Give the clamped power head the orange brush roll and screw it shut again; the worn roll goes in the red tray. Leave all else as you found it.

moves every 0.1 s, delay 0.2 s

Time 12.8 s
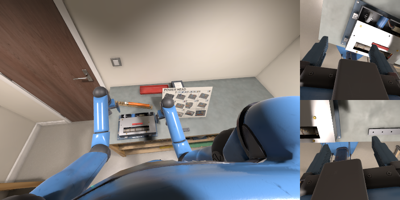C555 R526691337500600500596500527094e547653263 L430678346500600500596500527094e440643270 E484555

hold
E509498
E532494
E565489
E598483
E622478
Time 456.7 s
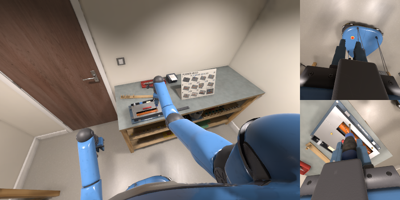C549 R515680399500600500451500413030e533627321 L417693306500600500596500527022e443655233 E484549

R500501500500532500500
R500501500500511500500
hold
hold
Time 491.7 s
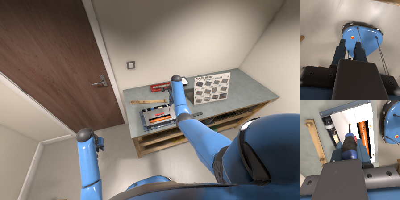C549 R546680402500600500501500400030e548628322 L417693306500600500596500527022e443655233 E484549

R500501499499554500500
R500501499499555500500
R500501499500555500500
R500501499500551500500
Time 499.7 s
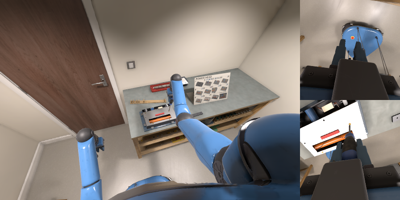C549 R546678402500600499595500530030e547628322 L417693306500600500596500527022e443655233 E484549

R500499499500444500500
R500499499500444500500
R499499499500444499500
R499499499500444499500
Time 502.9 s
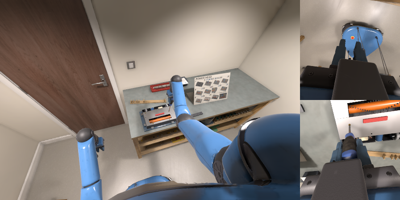C549 R546680401500600501403500474030e547629322 L417693306500600500596500527022e443655233 E484549

R500501500499500500500
hold
hold
R500497499500497500500
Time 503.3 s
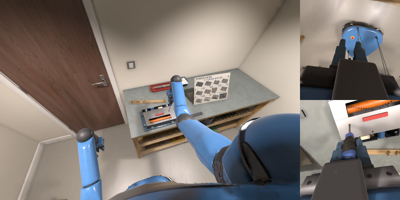C549 R546680402500600500403500476030e547629322 L417693306500600500596500527022e443655233 E484549

R500493499500490500500
R500493500499472500500
R500496501500453500500
R500499500500445500500
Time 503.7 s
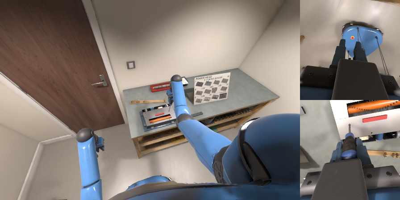C549 R546678401500600500410500457030e547628322 L417693306500600500596500527022e443655233 E484549

R501500500500444500500
R501499500500444500500
R500499500500444500500
R500499500500444500500
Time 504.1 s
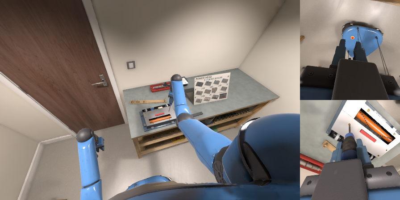C549 R546678401500600500473500404030e548628322 L417693306500600500596500527022e443655233 E484549

R500499500500444500500
R500499500500444500500
R500500500499444500500
R499500500499444500500
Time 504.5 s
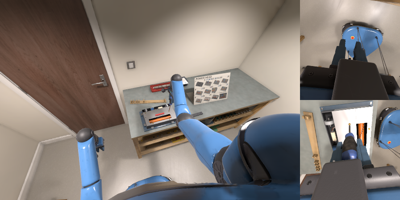C549 R546678402500600500555500417030e548628322 L417693306500600500596500528022e443655233 E484549

R499499500500444500500
R500499500500443500500
R500499500500443500500
R500499500500444500500
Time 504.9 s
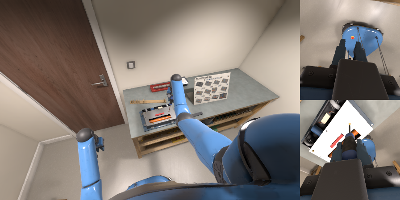C549 R546678402500600499599500488030e547628323 L417693306500600500596500528022e443655233 E484549

R499499500500444500500
R499500499500444500500
R500500499500444500500
R500499499500443500500
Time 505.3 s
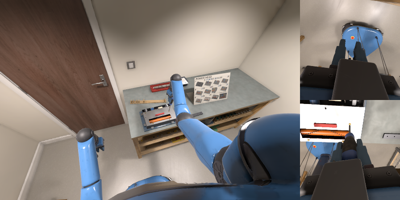C549 R546678402501600499574500567030e547628322 L417693306500600500596500527022e443655233 E484549

R500499500500444500500
R500500499500444500500
R500500499500448500500
R500503499500467500500
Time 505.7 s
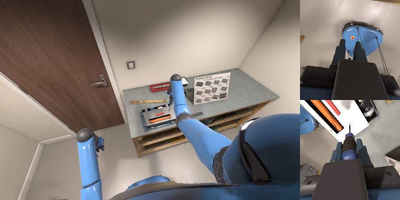C549 R546678402500600500498500600030e547628322 L417693306500600500596500527022e443655233 E484549

R500507500500492500500
R500506500500522500500
R500502499500546500500
R500501499500556500500
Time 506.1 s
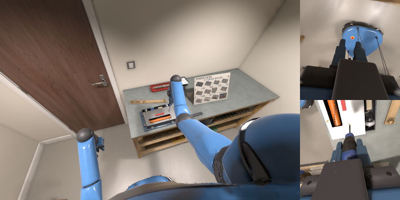C549 R546680402501600500484500599030e547628322 L417693306500600500596500527022e443655233 E484549

R500501500500557500500
R500501500500557500500
R500501500500557500500
R501501500500557501500
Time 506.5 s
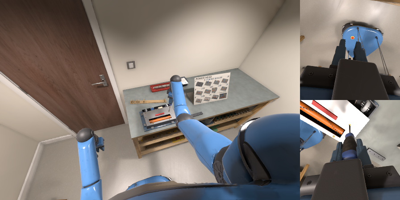C549 R546680402501600500564499577030e547628322 L417693306500600500596500528022e443655233 E484549

R501501500500557501500
R500501500500557501500
R500501500499557500500
R500501500499556500500
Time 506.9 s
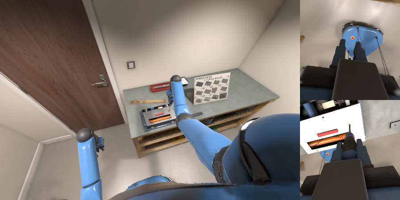C549 R546680402501600500600499500030e547628322 L417693306500600500596500527022e443655233 E484549

R500501499500557501500
R500501499500557501500
R500501499500557500500
R500501499500557500500
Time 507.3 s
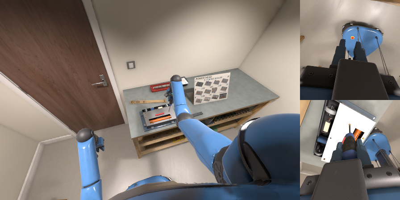C549 R546680402500600500565499424030e547628322 L417693306500600500596500528022e443655233 E484549

R500501499500557501500
R500501499500557501500
R500501499500556501500
R500501499500557501500
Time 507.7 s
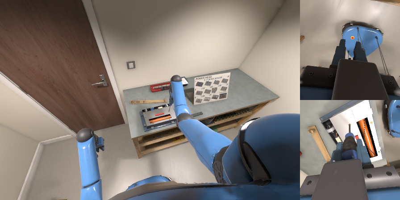C549 R546680402500600500484500401030e548628322 L417693306500600500596500527022e443655233 E484549

R500501499500557500500
R499501499499557500500
R499501500500553501500
R500501500500532501500
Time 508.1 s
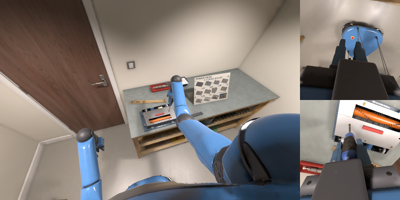C549 R546680402500600500414500449030e547629322 L417693306500600500596500528022e443655233 E484549

R500501500500511500500
hold
hold
R500497500499497501500
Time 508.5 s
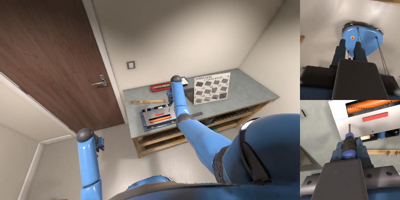C549 R546680402500600501403500476030e547629322 L417693306500600500596500527022e443655234 E484549

R500493500499490501500
R500493500500472500500
R501496500500453500500
R500499499500445500500
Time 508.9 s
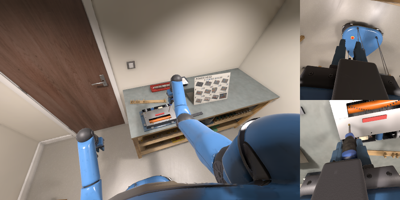C549 R546678401500600500410500457030e547628322 L417693306500600500596500527022e443655233 E484549

R500499500500444500500
R500500500500444500500
R500499501500444500500
R500499500500444500500
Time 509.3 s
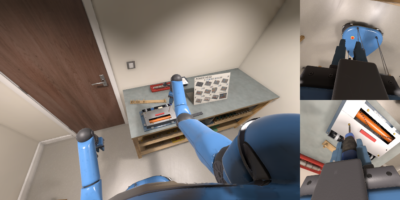C549 R546678401500600499473499404030e548628322 L417693306500600500596500527022e443655233 E484549

R500499500500444500500
R500500500500444500500
R500499500500443500500
R500499500500444500500
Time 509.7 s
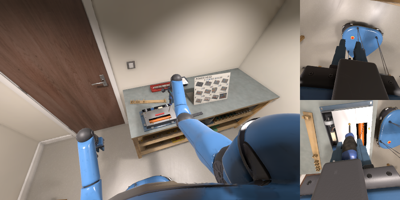C549 R546678402500600499555500417030e547628322 L417693306500600500596500528022e443655233 E484549

R500499500500444500500
R500500500499444500500
R499500500500444500500
R499499500500444500500
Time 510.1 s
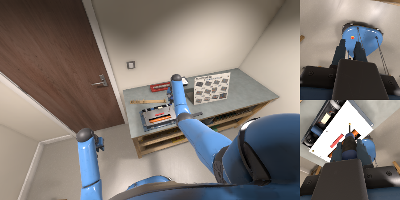C549 R546678402500600499599500487030e547627323 L417693306500600500596500527022e443655233 E484549

R500499499500443500500
R500499499500443500500
R500499499500444500500
R499499500500444500500
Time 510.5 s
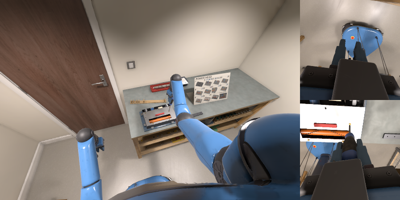C549 R546678402500600499574500567030e547628322 L417693306500600500596500527022e443655233 E484549

R499500500500444500500
R500500499500444500500
R500500499500447500500
R500503499501467500500
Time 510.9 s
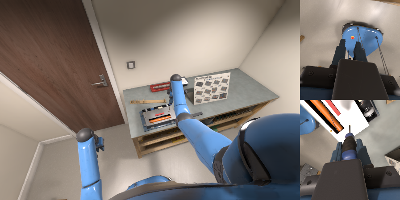C549 R546678402500600500498500600030e547628322 L417693306500600500596500528022e443655233 E484549

R500507500501493500500
R500505500500523500500
R500502500500546500500
R500501500500555500500
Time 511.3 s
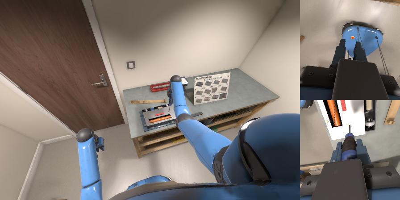C549 R546680402501600501484500599030e547628322 L417693306500600500596500528022e443655234 E484549

R500501500500557500500
R500501500500557501500
R501501500500557501500
R501501500500557501500
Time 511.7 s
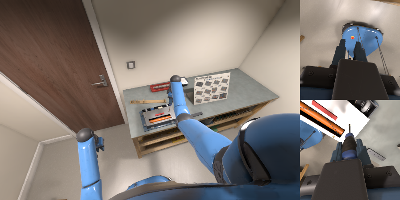C549 R546680402501600500564499577030e547628322 L417693306500600500596500527022e443655233 E484549

R500501499500557501500
R500501499499556500500
R500501500499557500500
R500501499500557501500
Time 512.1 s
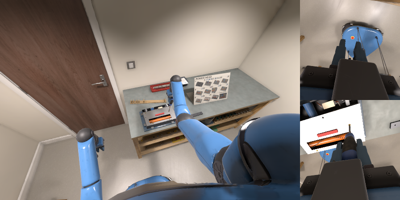C549 R546680402501600500600499501030e547628322 L417693306500600500596500528022e443655233 E484549

R501501499500557501500
R500501499500557501500
R500501499500557501500
R500501499500557500500
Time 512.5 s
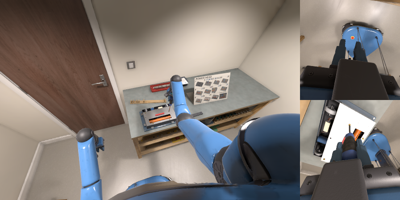C549 R546680402500600500565500424030e547628322 L417693306500600500596500527022e443655233 E484549

R500501499499557500500
R500501499500557501500
R500501499500557501500
R500501499500557501500
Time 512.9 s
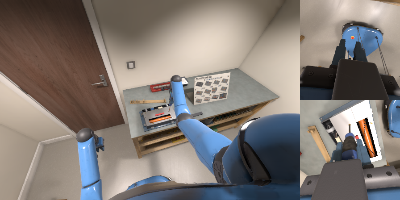C549 R546680402500600500484500401030e548628322 L417693306500600500596500528022e443655233 E484549

R499501499500557500500
R499501500499557500500
R499501500499553501500
R500501499500532501500
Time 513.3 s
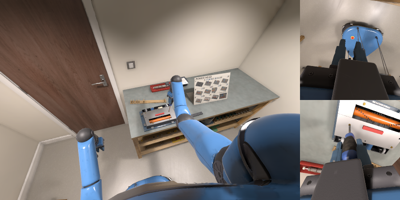C549 R546680402500600500414500449030e547628322 L417693306500600500596500527022e443655234 E484549

R500501499500511500500
hold
hold
R500497500500496500500
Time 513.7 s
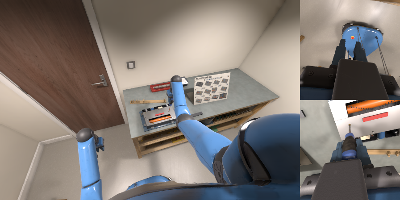C549 R546680402500600500403500476030e547629322 L417693306500600500596500527022e443655233 E484549

R500493500499490500500
R500493500499472500500
R500496500500453500500
R500499500500445501500
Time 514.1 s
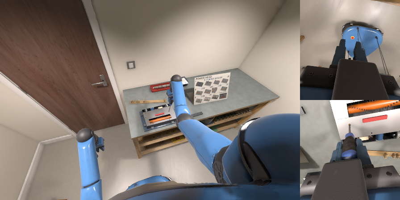C549 R546678401500600500410500456030e547628322 L417693306500600500596500527022e443655233 E484549

R501499500500444501500
R501499500500445500500
R500500500500444500500
R500500500500443500500
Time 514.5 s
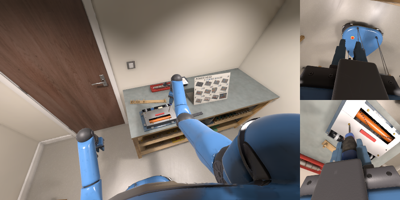C549 R546678401500600499473499404030e548628322 L417693306500600500596500527022e443655233 E484549

R500499500500444500500
R500499500500444500500
R500499500500444500500
R500499500500444500500
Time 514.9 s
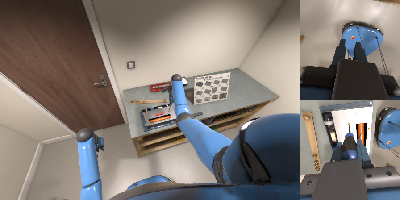C549 R546678402500600499555499417030e548628322 L417693306500600500596500528022e443655233 E484549

R499499500500444500500
R499499500500444500500
R499500500500443500500
R500500500500443500500
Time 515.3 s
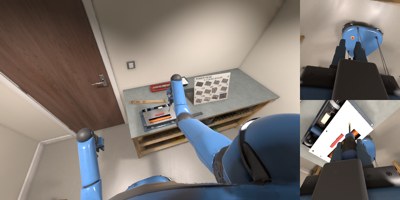C549 R546678402500600499599500487030e547628322 L417693306500600500596500527022e443655233 E484549

R500499500500444500500
R500499499500444500500
R500499499500444500500
R500500499500444499500
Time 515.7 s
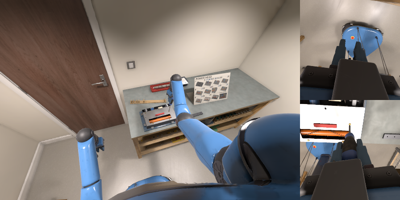C549 R546678402500600500574500567030e547628322 L417693306500600500596500527022e443655233 E484549

R499500500500444499500
R499499499500443500500
R500499499500447500500
R501504499500468500500
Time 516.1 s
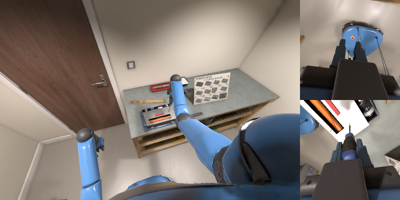C549 R546678402501600500498500600030e547628322 L417693306500600500596500528022e443655233 E484549

R500507500500492500500
R500505500500519500500
R500502500500540500500
R500501500500549500500
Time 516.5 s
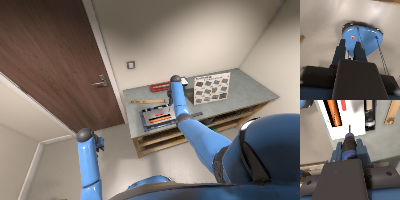C549 R546680402501600500482500598030e547629322 L417693306500600500596500527022e443655233 E484549

R500501500500550500500
R500501500500549501500
R501501500500549501500
R500501500500550501500
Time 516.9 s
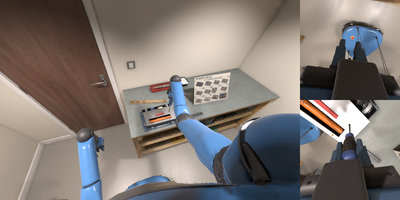C549 R546680402501600500554499584030e547628322 L417693306500600500596500527022e443655233 E484549

R500501500500550500500
R500501500500550500500
R500501500500546500500
R500501500500528501500
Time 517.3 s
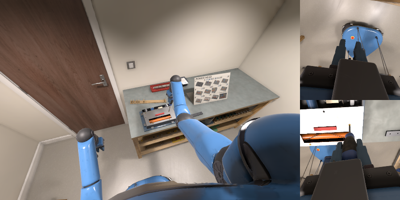C549 R546680402501600500597499524030e547628322 L417693306500600500596500528022e443655233 E484549

R500501500499510501500
hold
R500501499
R500501499500503500500
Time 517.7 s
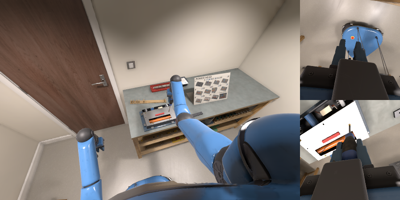C549 R546680402501600499600499498030e547628323 L417693306500600500596500527022e443655233 E484549

R500501499500519500500
R500501499500536500500
R500501499499544500500
R500501500499546501500
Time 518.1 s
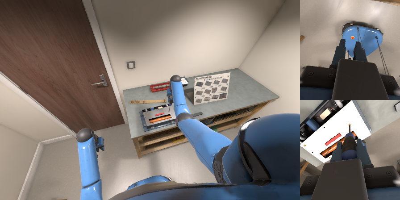C549 R546680402501600500596499470030e547628322 L417693306500600500596500527022e443655233 E484549

R501501499500546501500
R500501499500544501500
R500501499499528500500
hold
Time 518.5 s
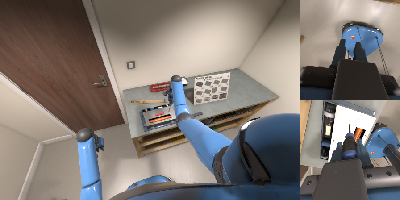C549 R546680402500600500557500418030e547628322 L417693306500600500596500527022e443655233 E484549

hold
hold
R500500499500497500500
R500499499500493500500
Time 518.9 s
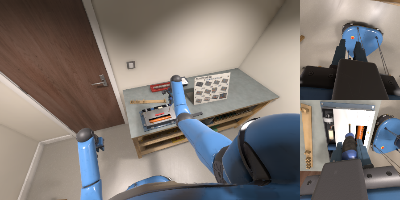C549 R546680402500600499550499413030e547628322 L417693306500600500596500527022e443655233 E484549

R500499500499494500500
hold
hold
hold
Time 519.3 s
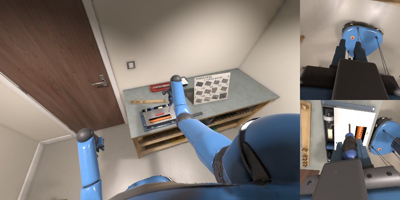C549 R546680402500600499556499417030e547628322 L417693306500600500596500528022e443655233 E484549

hold
hold
R500498499
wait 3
R500488499500499500500
R498479499500495500500
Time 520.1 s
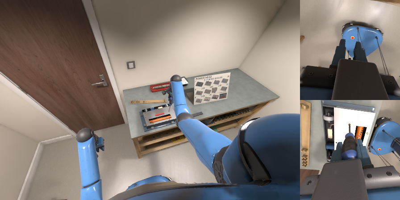C549 R546680402500600499556499417030e547628322 L417693306500600500596500528022e443655233 E484549

R491484501500478501500
R483494502499460501500
R478498502500451500500
R477499502501448500500
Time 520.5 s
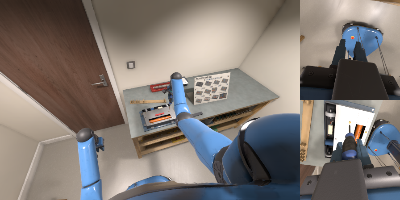C549 R543674402500600499574500433030e546626324 L417693306500600500596500527022e443655233 E484549

R477500501500447500500
R477500501500447501500
R477500501500447501500
R478499500501448500500
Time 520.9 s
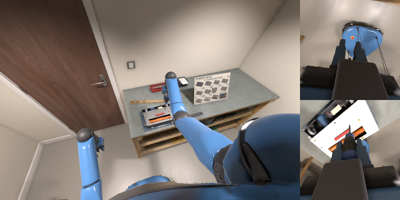C549 R533674402500600499600500506030e541625324 L417693306500600500596500527022e443655233 E484549

R478499499501448500500
R477499499500447500500
R477499499500447500500
R477499499500447500500
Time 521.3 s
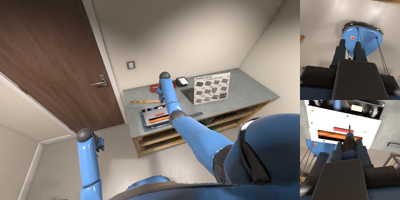C549 R523674403500600500565500576030e536624325 L417693306500600500596500527022e443655233 E484549

R477500498500447500500
R477499497501447501500
R477499497501448501500
R477499496500448500500
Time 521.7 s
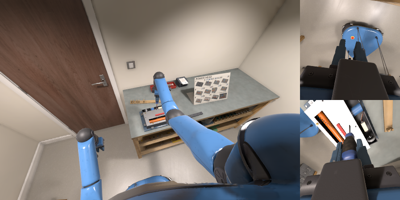C549 R513674402500600499489501599030e531623325 L417693306500600500596500527022e443655233 E484549

R477499496500447500500
R477500496501447500500
R478499496501448500500
R478500495500448500500
